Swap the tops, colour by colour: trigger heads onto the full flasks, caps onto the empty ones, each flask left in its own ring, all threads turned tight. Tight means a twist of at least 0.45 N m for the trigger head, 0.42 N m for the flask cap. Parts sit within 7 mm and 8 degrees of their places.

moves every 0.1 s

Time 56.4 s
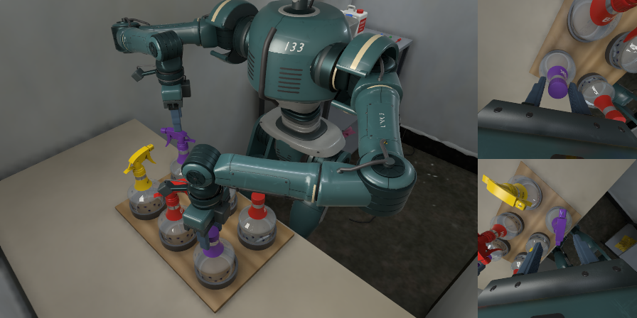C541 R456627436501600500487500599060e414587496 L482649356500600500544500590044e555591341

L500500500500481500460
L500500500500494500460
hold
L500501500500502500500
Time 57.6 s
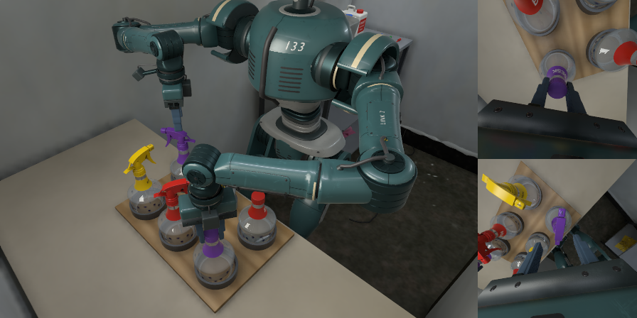C541 R457627437501600500487500599060e414587496 L482650357500600500599500512032e555590341

L500519499500555500500
L500519499501554500500
L500520499501549500500e501503500
L500520499501544500500
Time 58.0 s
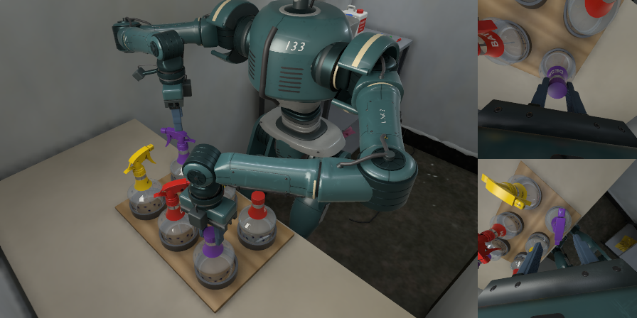C541 R457627437501600500487500599060e414587496 L483650357500600500581500442032e554589341

L500520499501537500500
L500520499501531500500
L500520499501530500500
L500520500501529499500
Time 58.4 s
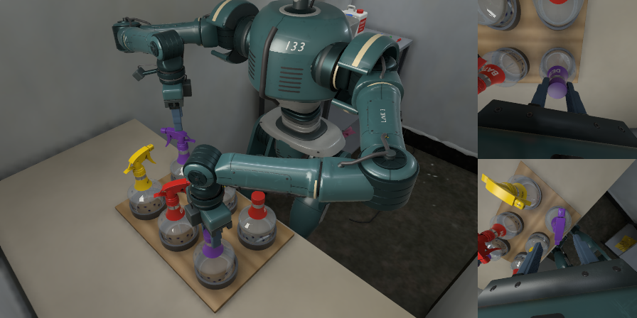C541 R457627437501600500487500599060e414587496 L482650356499600500553500415032e555588341

R498501498 L498502498500494500500
hold
L499502498
hold
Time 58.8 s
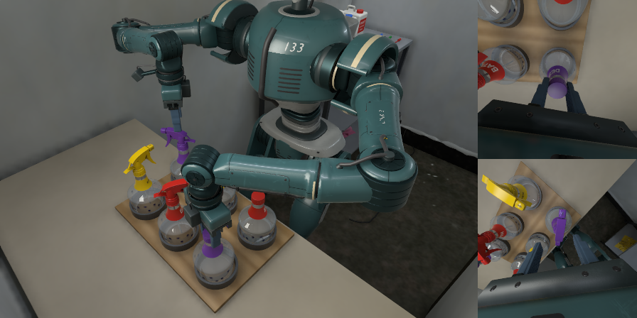C541 R456627436501600500487500599060e414587496 L482650356500600500557500418032e555588341

hold
L500503499500500500518
L500501499499501500528
L500490499499507500500
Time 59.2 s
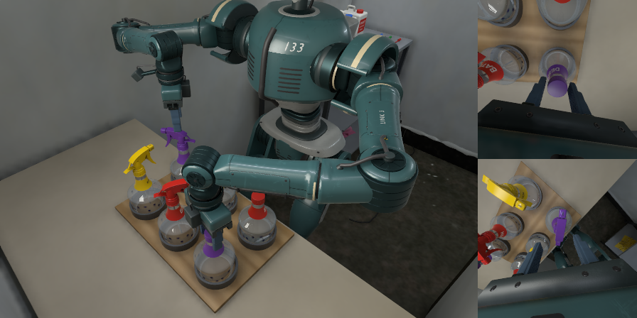C541 R456627436501600500487500599060e414587496 L482650356500600500557500418043e555588341

L500476500500514500500
L501464502500519500500
L505458505500521500500
L515460515500522500500
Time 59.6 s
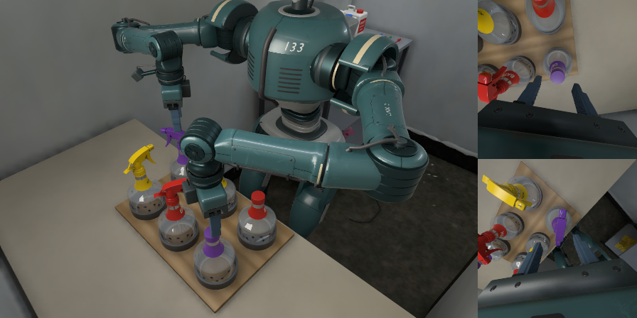C541 R456627436501600500487500599060e414587496 L484634358500600500531500405060e556582341

L527469526500522500500
L535484534500522500500
L538497538500522499500
L537504537500522499500e517500498
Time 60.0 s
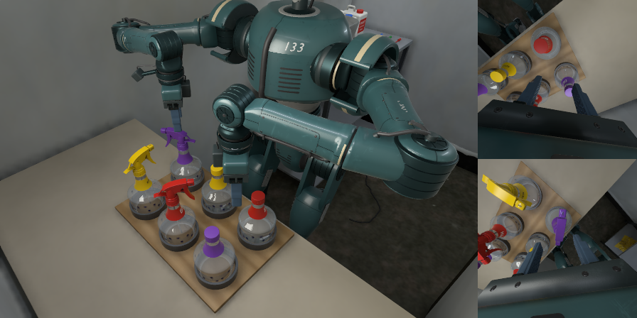C541 R456627436501600500487500599060e414587496 L499628372499600499498499400060e564579339

L533506533501521499500e514498499
L526506526501519500500e511502499
L518504518501515500500e506503500
L509502509500509499500
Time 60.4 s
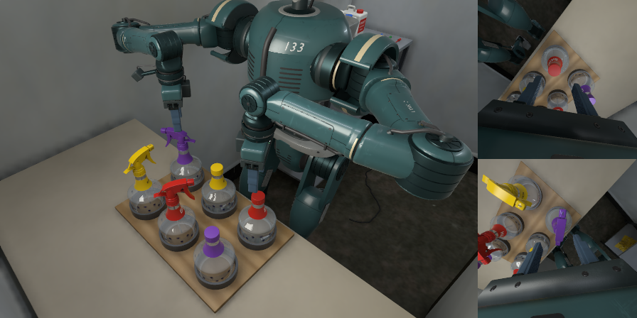C541 R456627436501600500487500599060e414587496 L508630382499600500472499404060e569579339

L503501503500503499500
hold
hold
L501511502501500500494
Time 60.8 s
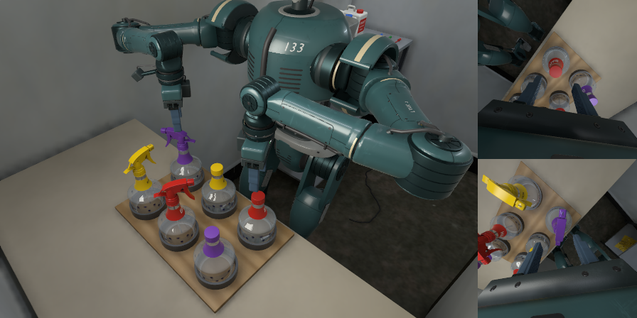C541 R456627436501600500487500599060e414587496 L509630383500600500471500404060e569579339

L503522503
L503532502
L501536501500500500492
L500533501
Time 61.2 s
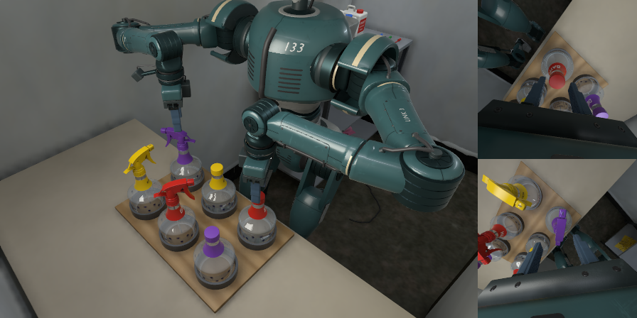C541 R456627436501600500487500599060e414587496 L510644384500600500471500404046e569586339

L500527500
L500517500
L499509500500500500460
L499503500500499500460
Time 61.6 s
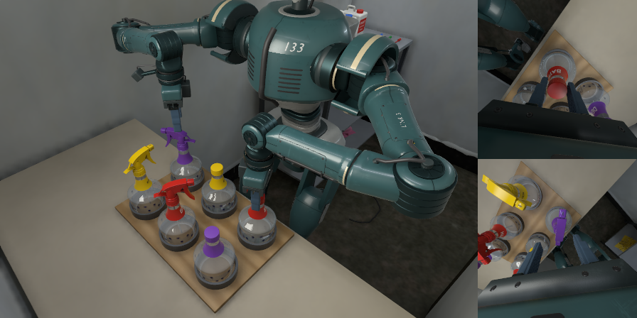C541 R456627436501600500487500599060e414587496 L509650384500600500471500404033e569590339

L500501500500500500463
hold
L500500499
L498502498
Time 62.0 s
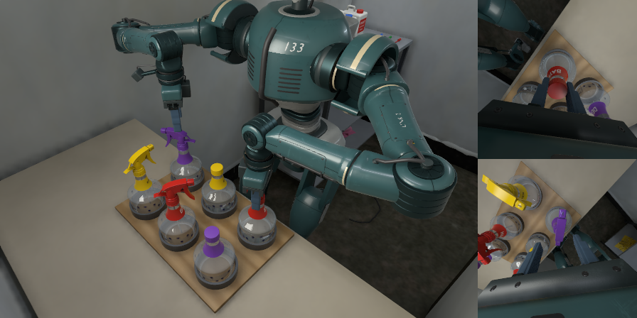C541 R456627436501600500487500599060e414587496 L509650384500600500471500404032e569590339

L496505497
L495508497
L495511497499498501500
L496511497499491502500
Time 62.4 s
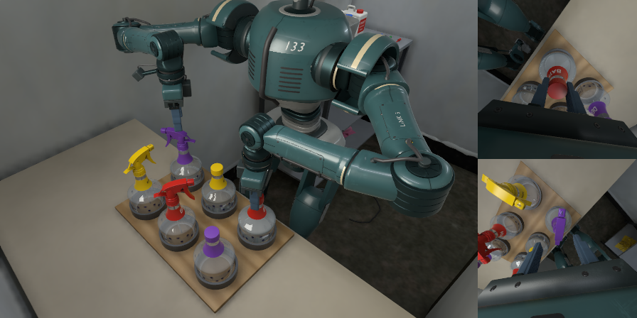C541 R457627437501600500487500599060e414587496 L509650384501600501473501404032e568590339

L497511497499481502500
L497511496499471501500e500505501
L497511496498463500500e499505500
L498511496498456500500e498505501
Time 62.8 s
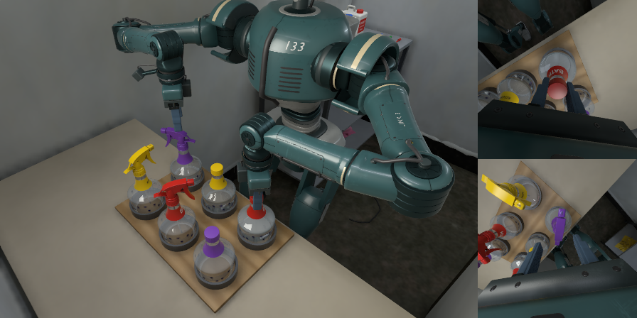C541 R457627437501600500487500599060e414587496 L508650384500600501515501401032e568590339

L498512496499453500500e500507501
L498512496499456500500e501509501
L498512496499463500500
L498512497499478500500
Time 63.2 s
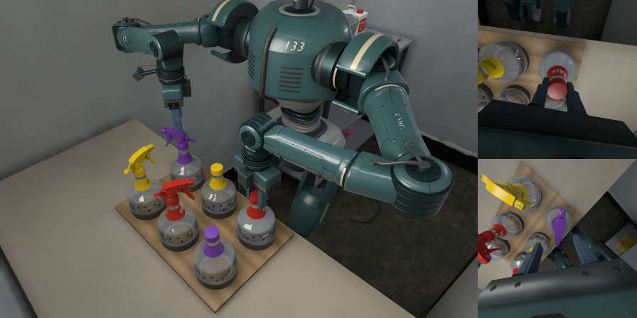C541 R456627437501600500487500599060e414587496 L508650384500600501566500425032e568592339

hold
hold
hold
L502510498499476500500
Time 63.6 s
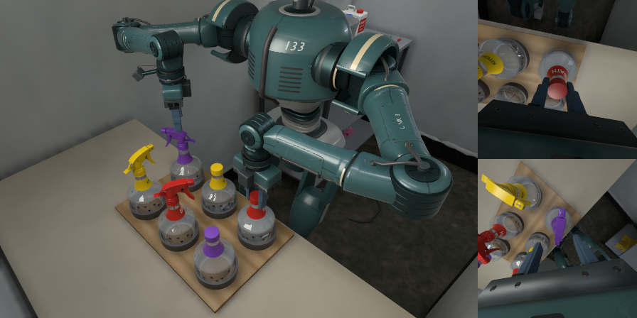C541 R456627437501600500487500599060e414587496 L508650384500600500571500429032e568592339

L504508500499452500500
L504507500500443500500
L502505499500443499500
L502505499501443499500
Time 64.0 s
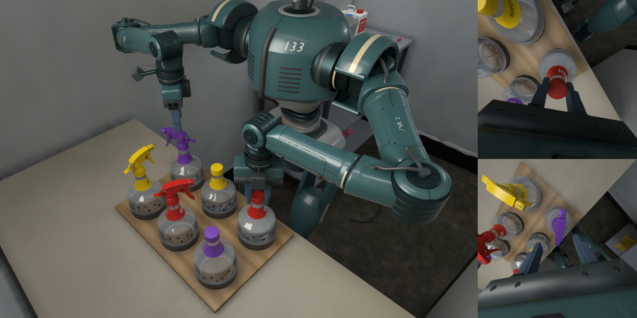C541 R456627437501600500487500599060e414587496 L509650384499600499600501503032e569595340

L501505499501444499500e500504501
L501505499501443499500
L501505500501443499500
L501505500500443499500
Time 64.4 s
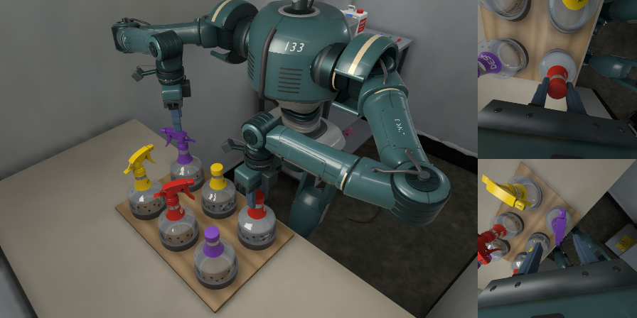C541 R456627436501600500487500599060e414587496 L509650384500600499565500576032e569596340

L501505500500443499500
L501505499501443500500
L501505499501443500500
L501505499500443500500e503505501
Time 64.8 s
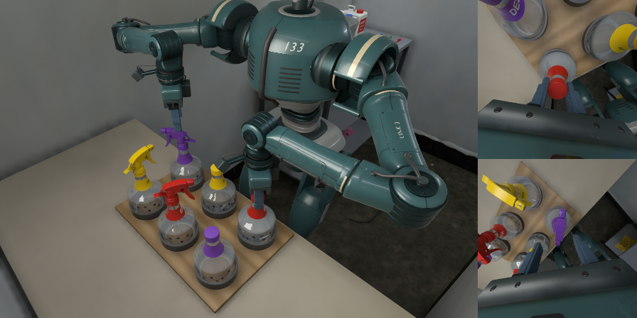C541 R456627436501600500487500599060e414587496 L509650384500600500488500599032e570599340

L501505499500443500500e502503501
L501505499500443500500
L501505499500443500500
R500500499 L501505499500443500500
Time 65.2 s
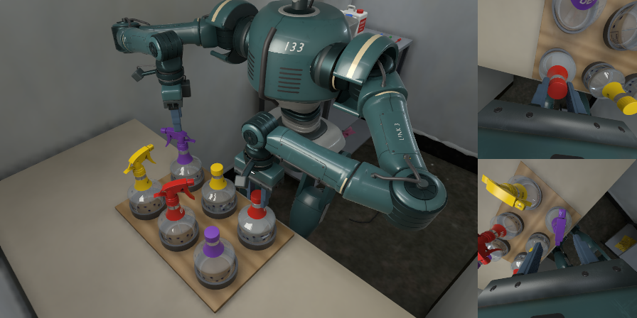C541 R456627436501600500487500599060e414587496 L509650384500600501418500558032e570601341

L501505499500443500500
L501505499500443499500
L501505499500443499500
L501505499499443499500
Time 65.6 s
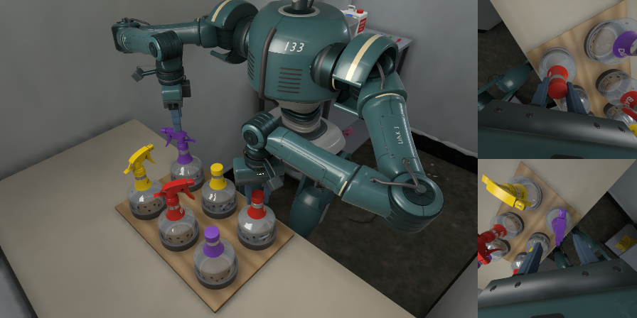C541 R456627436501600500487500599060e414587496 L509650384500600501402500478032e570604341

L501504499499447499500e501505501
L502505499500464499500
L502505499500482500512
hold
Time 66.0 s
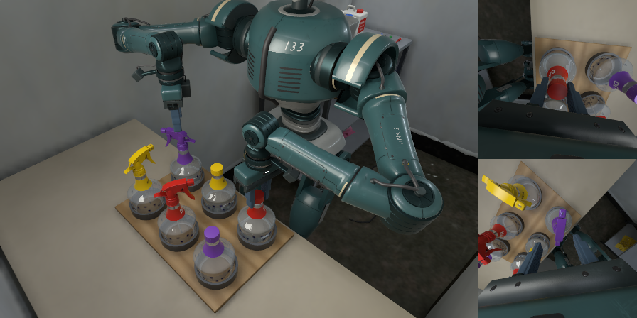C541 R456627436501600500487500599060e414587496 L509650384499600500421500438040e571605342

L501504499
hold
L500499500499503500500
L500497500500521500500
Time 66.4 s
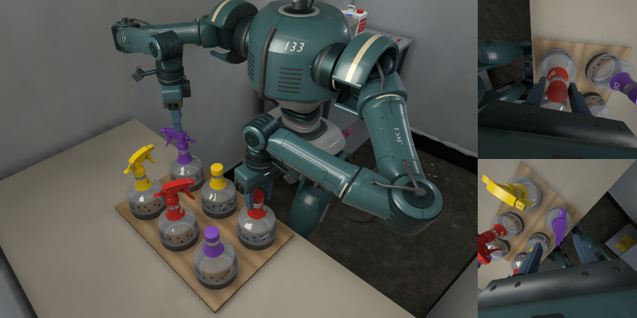C541 R456627436501600500487500599060e414587496 L510651383500600500418500442044e571606342

L500495500500541500500
L500496500500550500500
L500498500500551500500
L500500500500551500500
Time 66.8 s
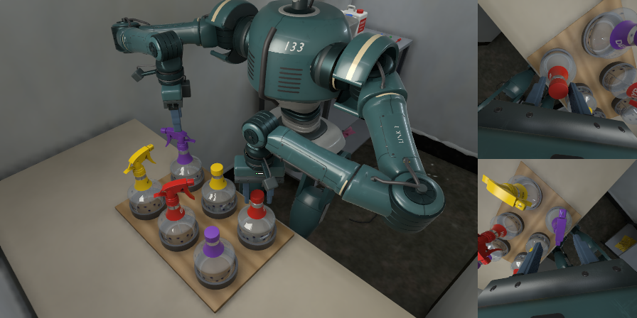C541 R456627436501600500487500599060e414587496 L509649383500600500401500511044e570603341

L500501500500551500500
L500500500500551500500e499492498
L500500500500552500500
L500500500500552501500
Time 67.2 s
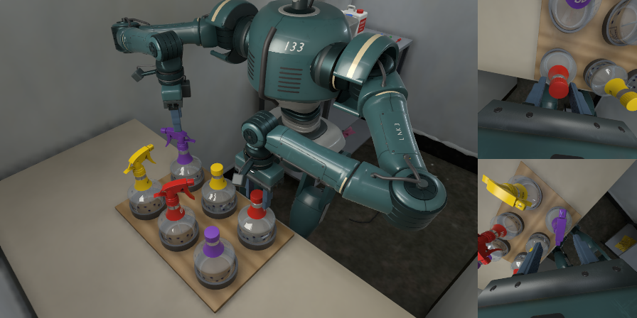C541 R456627436501600500487500599060e414587496 L509649384500600500437500577044e570600341

L500500500501551501500
L500500500500551500500
L500500500500552500500
L500500500500552500500
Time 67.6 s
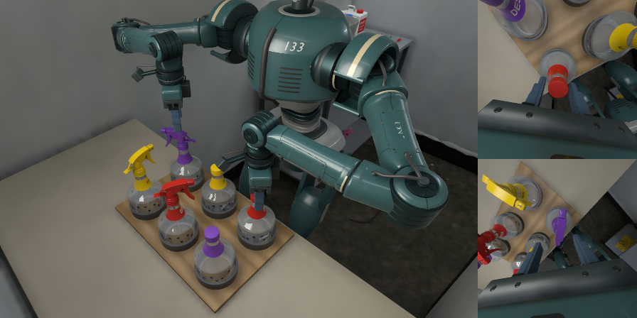C541 R456627436501600500487500599060e414587496 L509649384500600500508500600044e570599340

L500500500500549500500
L500500500500540500500e498493499
L500500500501530500460
L500500500501516500460
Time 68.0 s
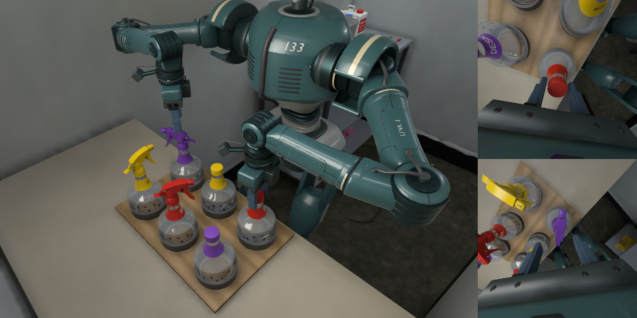C541 R456627436501600500487500599060e414587496 L509649384500600500556500583040e570597340

L500501500500505500460
hold
L500501500500498500500
L500502500500492500500
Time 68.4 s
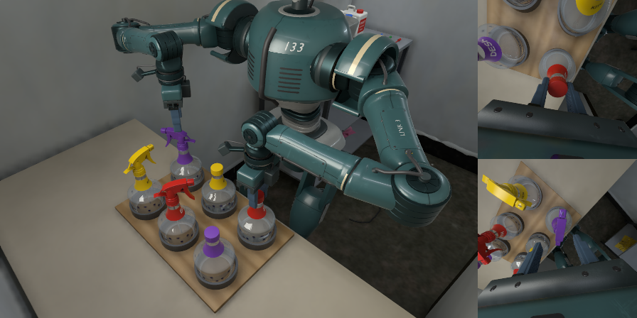C541 R456627436501600500487500599060e414587496 L509649384500600500559500581032e570597340

L500504500500482500500
L500504500499465500500
L500504500499451500500
L500504499500444500500
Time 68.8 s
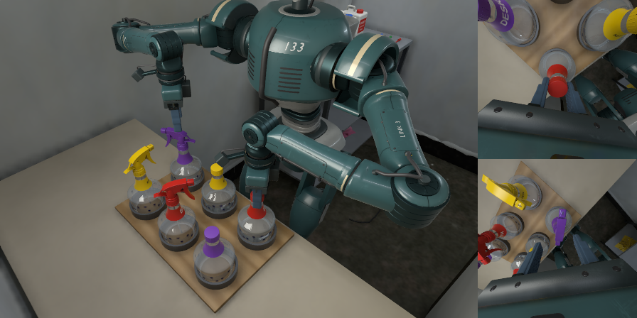C541 R456627436501600500487500599060e414587496 L510649384500600500516499599032e570598340

L500504499499443500500
L500504499499443499500e500505501
L500504498499442499500e499504501
L500504498499442499500
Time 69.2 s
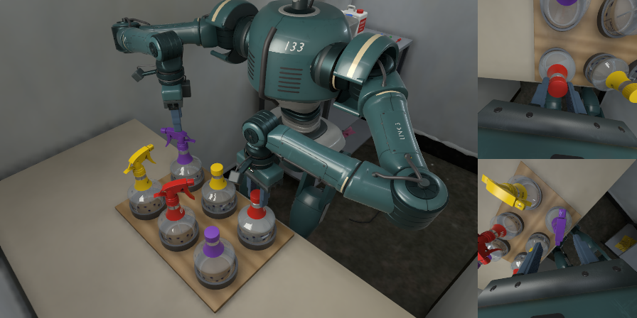C541 R456627437501600500487500599060e414587496 L509649384499600501430499571032e570600341

L500504498499442499500
L501504498499442499500
L501504498500442498500
L501504498500443498500
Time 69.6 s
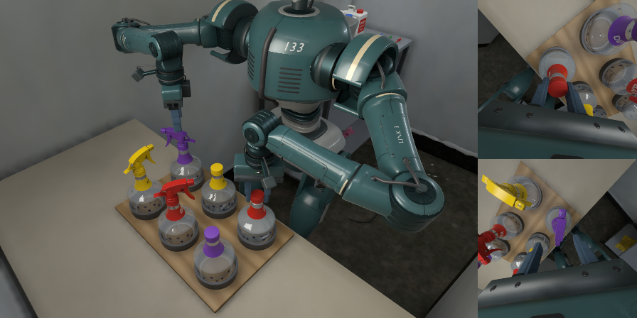C541 R456627436501600500487500599060e414587496 L509649384499600501400499495032e570603341

L502504498500445498500e501504501
L502504498500454498500
L502503498500466499500
L502496499500481499500
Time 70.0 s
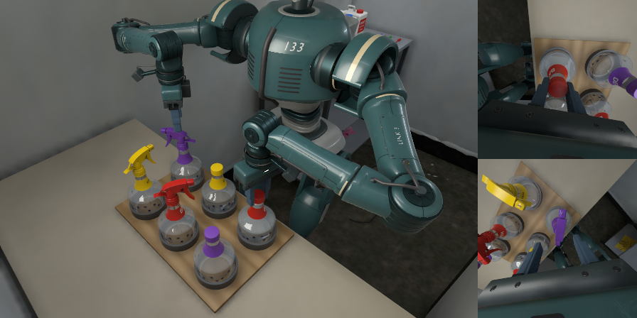C541 R456627436501600500487500599060e414587496 L509649384499600500420499440032e571605342

L502487499
L500474499
L500468500
L500479500
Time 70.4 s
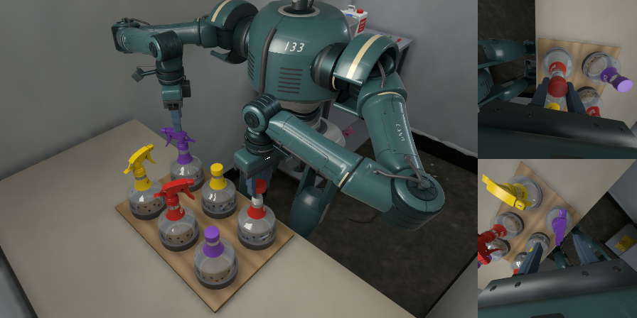C541 R456627436501600500487500599060e414587496 L509638384499600500422500438032e569601341

L500493500
hold
hold
R500501489500501500500 L499489496500505500500e499486498
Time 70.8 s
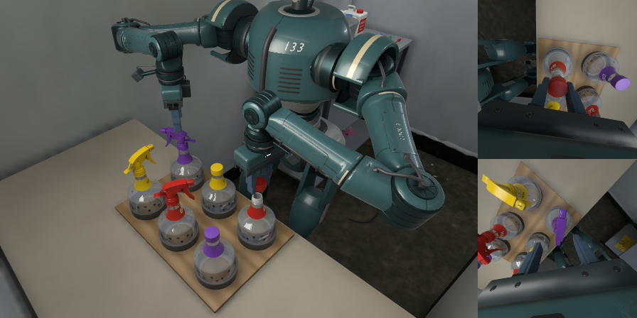C541 R456627436501600500487500599060e414587496 L509637384500600500422500438032e568600341

R500501476500503501500 L497478490500511500500e501475496
R500502464500504501500e503493468 L493475477500514500500e507468495
R500502457500505500500e505489464 L489479464500516500500e509475497
R500502451499505500500e508492459 L485485453500517500500e507487499
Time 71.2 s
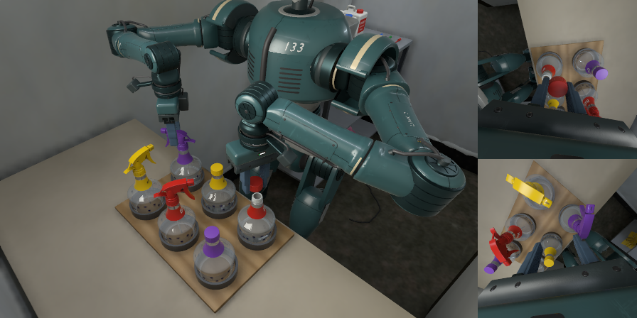C541 R456628422500600501493499600060e415585483 L507628374500600501411500455032e570589339

R500503447499505500500 L483492447500517500500
R501503446500504500500 L483498445499517500500
R501503447500504500500 L482501444499517501500
R500502450499505500500 L482502444499517501500
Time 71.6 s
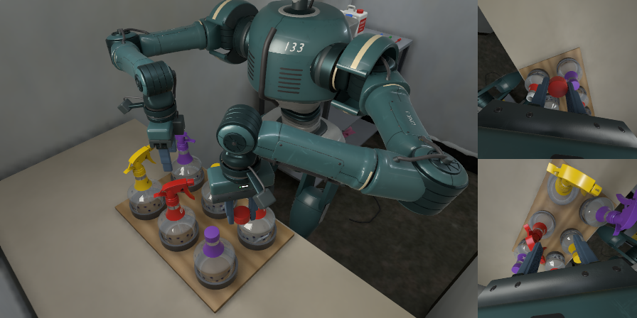C541 R456629397500600501500499600060e421584464 L498626348500600501402500481032e571587339

R500502456499505500500 L482502445499518501500
R500502466499504500500 L484502449499518500500
R500501475499503500500 L485502455499517500500
R500500487 L488502464499515500500
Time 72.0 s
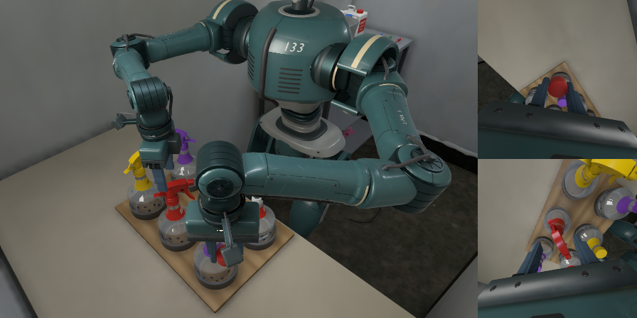C541 R456630383500600501506499600060e428583452 L492626327500600501400500507032e565587339

R500500496 L492501475499512501500
L495501487499507501500
hold
hold
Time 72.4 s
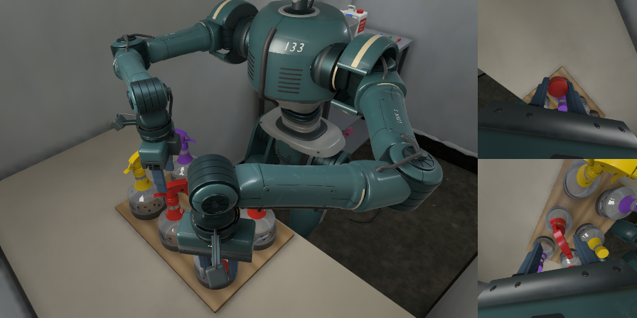C541 R456630383500600500506500600060e428583452 L490627322500600500401500516032e561586340

hold
hold
R501511502500500500494
R502523503
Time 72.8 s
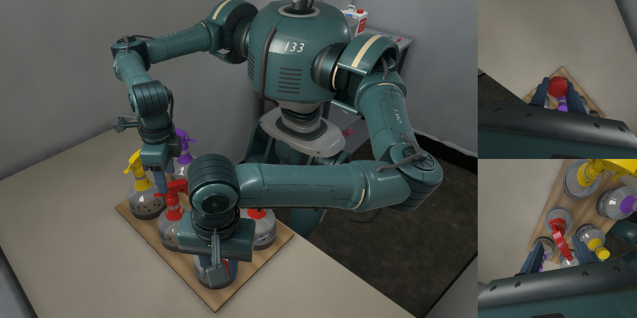C541 R456631383500600500506500600055e428584452 L490627322500600500401499515032e561586340

R502534502 L500500500
R501539500500500501492
R500536500
R500528500
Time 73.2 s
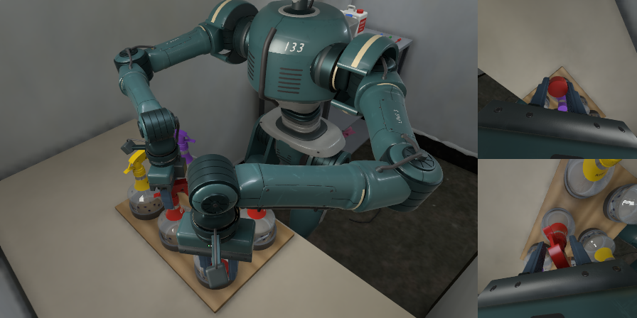C541 R457648384500600500506500600046e428592453 L490627322500600500401500515032e561586340

R500518500
R500510500500500500460
R500503500500500500460
R500500500500500500462
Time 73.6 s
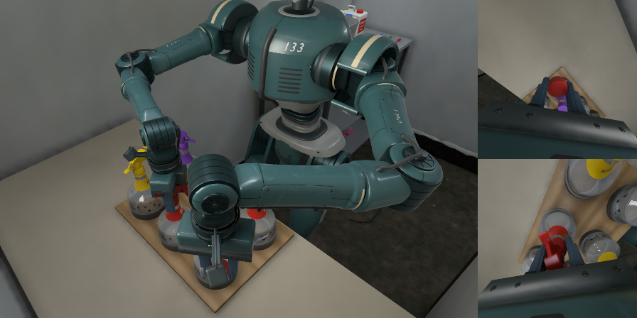C541 R457652384500600500506500600032e428594453 L490627322500600500401500515032e561586340

hold
R500500500
R499503497
R499507495
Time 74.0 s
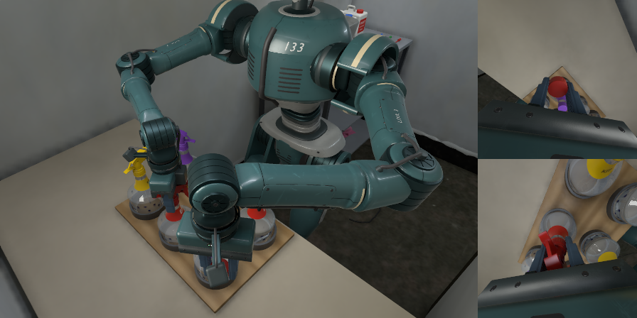C541 R457652383500600501506499600031e429594452 L490626322500600500401500515032e561586340

R499511495
R498514496499499500500
R498515496498492500500
R499515496498482500500
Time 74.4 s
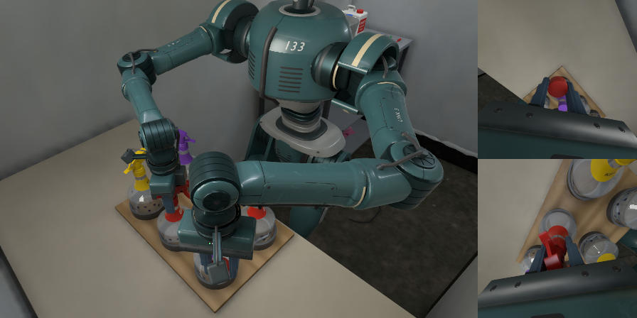C541 R456652383500600502502498600031e430594451 L491626323499600500401499515032e561586340

R499515497499472499500
R500515497499464499500
R500515497499458499500
R500515497499454499500
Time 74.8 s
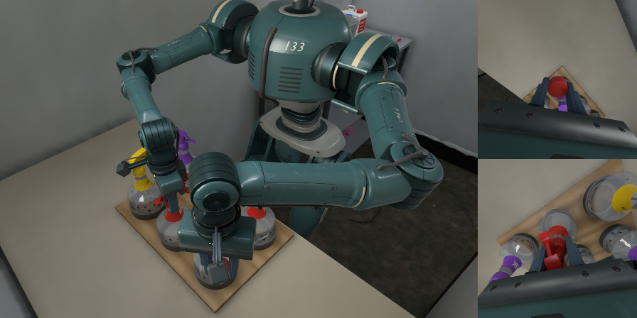C541 R456652383500600501447499585031e429593451 L491626323499600500401499515032e561586340

R500515497499457499500
R500515497499464500500
R499515497499478500500
hold
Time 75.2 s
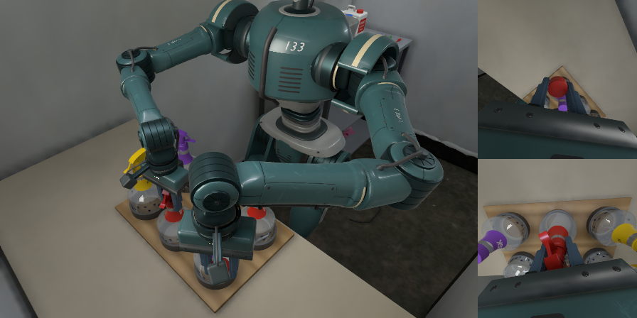C541 R457652383500600501418500557031e429592451 L491626323499600500401499515032e561586340

hold
hold
R500512501499476500500
R501509504499453500500
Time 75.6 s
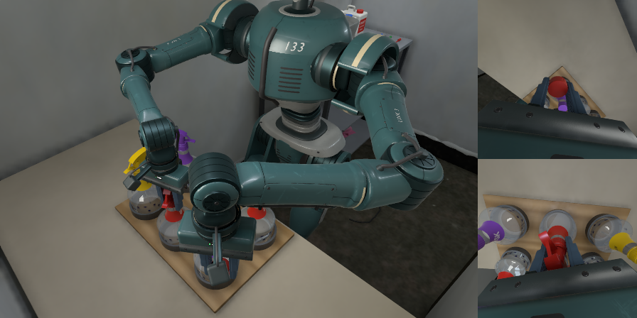C541 R457652383500600500410500544031e429592452 L491626322499600500401499515032e561586340

R501507503500443500500
R500505502502442500500
R500505501502442501500
R500505501501443501500
